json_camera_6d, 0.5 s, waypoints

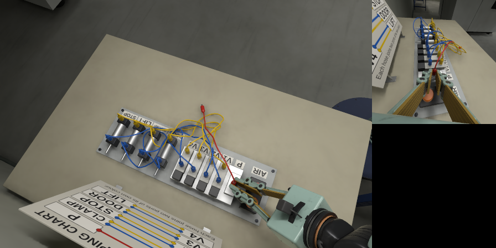R 159 186 733, -49 -15 86, 64 -73 24, 12. Camera 839, -8 -37 -92
{"arm": {"position": [0.159, 0.186, 0.733], "rotation": [-0.592, -0.665, -0.454, 0.636, -0.732, 0.243], "gripper": 0.012}}

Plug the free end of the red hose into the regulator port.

{"arm": {"position": [0.158, 0.186, 0.733], "rotation": [-0.598, -0.667, -0.445, 0.636, -0.732, 0.242], "gripper": 0.027}}
